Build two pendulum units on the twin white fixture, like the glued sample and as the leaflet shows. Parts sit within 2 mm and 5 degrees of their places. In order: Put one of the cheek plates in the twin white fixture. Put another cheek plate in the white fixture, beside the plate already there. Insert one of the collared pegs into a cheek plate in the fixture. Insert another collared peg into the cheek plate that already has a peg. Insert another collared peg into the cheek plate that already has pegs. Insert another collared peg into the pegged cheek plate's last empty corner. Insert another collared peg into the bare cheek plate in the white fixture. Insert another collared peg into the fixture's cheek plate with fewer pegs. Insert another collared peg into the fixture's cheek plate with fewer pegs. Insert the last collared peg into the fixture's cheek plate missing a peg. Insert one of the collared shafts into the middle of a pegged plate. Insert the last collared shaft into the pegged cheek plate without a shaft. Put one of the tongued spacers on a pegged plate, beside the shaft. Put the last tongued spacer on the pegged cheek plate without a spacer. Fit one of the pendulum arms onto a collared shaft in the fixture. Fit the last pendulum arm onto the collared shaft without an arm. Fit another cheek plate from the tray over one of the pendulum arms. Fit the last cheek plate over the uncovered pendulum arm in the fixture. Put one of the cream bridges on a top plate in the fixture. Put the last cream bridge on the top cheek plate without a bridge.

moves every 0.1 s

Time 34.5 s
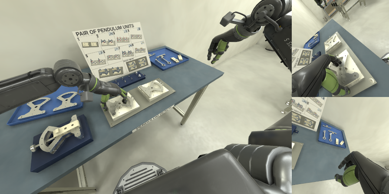C548 R580555362500600500492500600009t515530625i515563625m506543574r490540566l478539559e621545287 L464590319495600496418493443080t515500624i523406625m506405625r490460558l478460553e385544263

Lr500501504l500501503
Lr500500503l501501505
Lr500500502l501501504
Lr500500502l501500504
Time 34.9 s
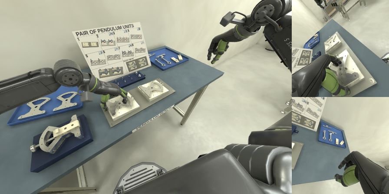C548 R580555362500600500492500600009t515530625i515563625m506543574r490540566l478539559e621545287 L464590319495600496418493443081t515501624i523405625m506404625r490460563l479461558e385544263

Lr500500502l500500502
Lm500501500r500500502
Lt500495500i500505500m500505500r500500502
hold
Lt500495500i501505500m500505500
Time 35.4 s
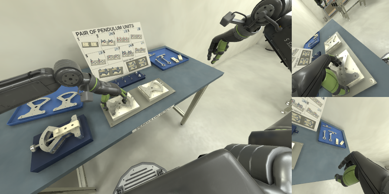C548 R580555362500600500492500600009t515530625i515563625m506543574r490540566l478539559e621545286 L464590319495600496418493443072t515497624i523410625m506409625r490460566l479461560e385544263

Lt500495500i501505500m500505500
Lt500495500i500505500m500505500
Lt500499500i500501500m500501500
Lt500493500i500503500m500503500r500500499l500500499
Lt501486500i499506500m500506500r500500497l501500497
Lt501481499i499509500m500508499
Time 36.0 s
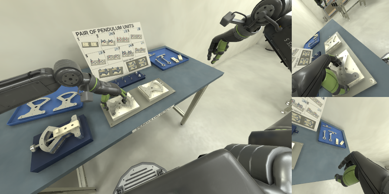C548 R580555362500600500492500600009t515530625i515563625m506543574r490540566l478539559e621545287 L464590319495600496418494443067t515494624i524412625m506411625r490460564l479461558e385544263

Lm500509499r500500497l501499497
Lt501481499i500511500m500510499r500500497
Lr500500497l500500498
Lr500500497l500500498
